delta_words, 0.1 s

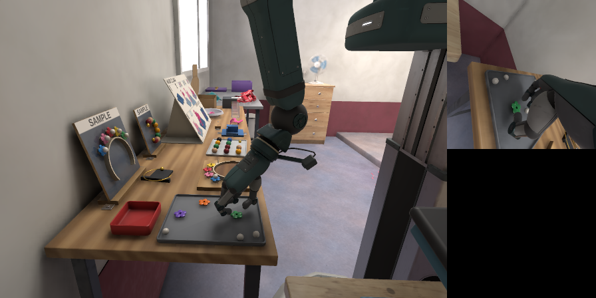R 31 312 457, -12 98 13, -83 -2 -56, 18, tips 17 24 106, 17 70 107, 7 44 74. Base. Camera 327, 0 34 94, 100 -1 0

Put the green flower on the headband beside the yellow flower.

R down 12 away 1 open 1t501500500i500501500m500500499 B500500500
